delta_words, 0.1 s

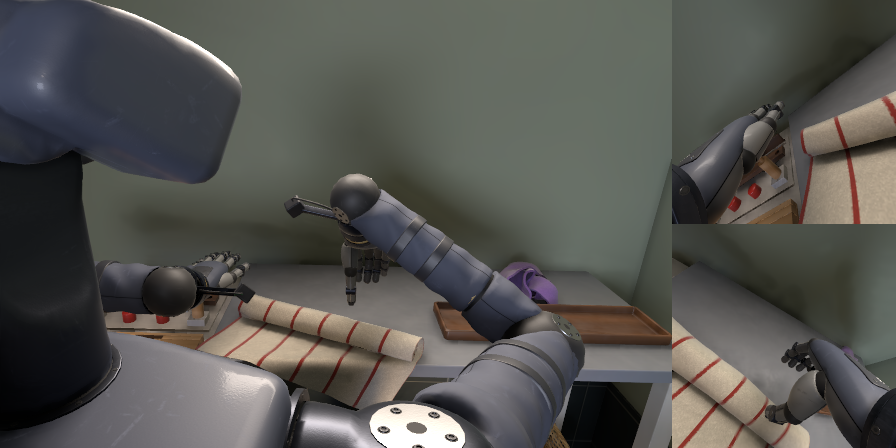R 46 362 696, 0 100 0, 27 -1 96, 70, tips 15 5 124, 21 89 125, 4 89 125, -12 89 122, -27 92 108. L -210 421 728, 2 88 47, -4 47 -88, 30, tips 55 -104 74, 27 -144 97, 4 -153 102, -17 -145 97, -40 -121 88. Base. Camera 1320, 1 33 94, 100 -2 0

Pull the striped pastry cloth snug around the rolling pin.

R left 40 down 5 near 3 cw 3 close 1t500500500i500500500m500500500r500500500l500500500 L left 1 down 1 tipaway 0 close 1t500500500i500500500m500500500r500500500l500498497 B500500500
